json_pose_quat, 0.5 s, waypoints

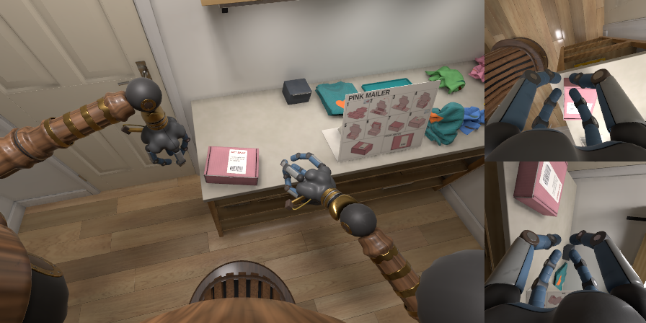R 500 -169 1015, 81 43 -41, 58 -49 65, 30, tips 0 -25 179, 25 0 179, 0 24 178, -25 0 179. L 535 241 1020, 2 0 -100, 73 68 1, 30, tips 0 24 179, 25 0 179, 0 -25 179, -25 0 179. Base. Head 0 58. Camera 103 0 1679, 53 0 -85, 0 -100 0
{"right": {"position": [0.500, -0.169, 1.015], "rotation": [0.082, 0.674, 0.499, 0.539], "gripper": 0.030, "thumb": [0.000, -0.025, 0.179], "index": [0.025, 0.000, 0.179], "middle": [0.000, 0.024, 0.178], "ring": [-0.025, 0.000, 0.179]}, "left": {"position": [0.535, 0.241, 1.020], "rotation": [0.007, 0.400, 0.916, 0.004], "gripper": 0.030, "thumb": [0.000, 0.024, 0.179], "index": [0.025, 0.000, 0.179], "middle": [0.000, -0.025, 0.179], "ring": [-0.025, 0.000, 0.179]}, "base": [0.000, 0.000, 0.000], "head": [-0.001, 1.011]}

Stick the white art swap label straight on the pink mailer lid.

{"right": {"position": [0.499, -0.168, 1.014], "index": [0.026, 0.000, 0.179]}, "left": {"position": [0.535, 0.241, 1.019]}}
